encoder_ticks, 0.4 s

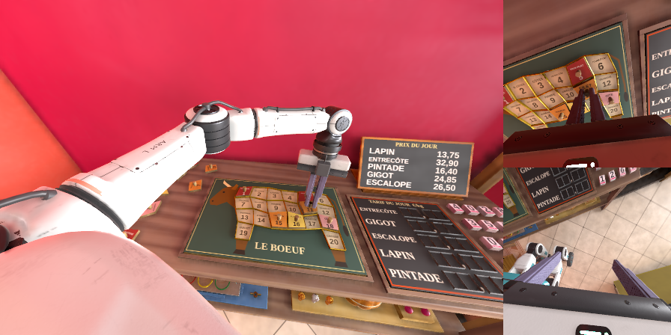R joints -5 115 31 109 -57 103 -149, 335 -382 269, 0 0 -100, 0 -100 0, 128. L joints 91 17 -94 61 101 -92 62, 540 108 47, -17 -5 -98, 32 -95 0, 11. Torso joints 265. Base. Head 36 38. Camera 140 51 467, 64 46 -62, 59 -81 0
1994,3357,2398,3292,1397,3223,356,128,3083,2244,983,2740,3201,996,2757,11,265,0,0,2048,2457,2480

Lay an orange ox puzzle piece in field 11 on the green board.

1994,3357,2398,3292,1397,3223,356,128,3076,2244,982,2739,3196,1002,2757,28,265,0,0,2048,2456,2480
